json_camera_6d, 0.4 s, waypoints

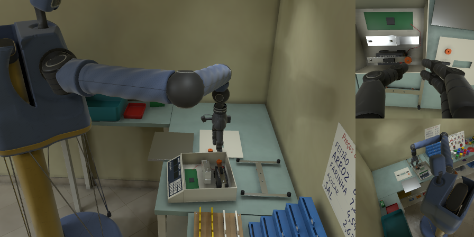R 194 122 1596, 2 87 50, 3 -50 87, 29, tips 0 -26 177, 15 25 178, -15 25 178. Base. Camera 1048, -1 -87 -49
{"arm": {"position": [0.194, 0.122, 1.596], "rotation": [-0.999, -0.001, 0.038, 0.033, -0.499, 0.866], "gripper": 0.029, "thumb": [0.000, -0.026, 0.177], "index": [0.015, 0.025, 0.178], "middle": [-0.015, 0.025, 0.178]}, "base": [0.000, 0.000, 0.000]}

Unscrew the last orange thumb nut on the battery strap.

{"arm": {"position": [0.198, 0.158, 1.588], "rotation": [-0.931, -0.167, 0.325, 0.365, -0.469, 0.804], "gripper": 0.028, "thumb": [0.000, -0.027, 0.177], "index": [0.015, 0.025, 0.179], "middle": [-0.015, 0.024, 0.178]}, "base": [0.000, 0.000, 0.000]}
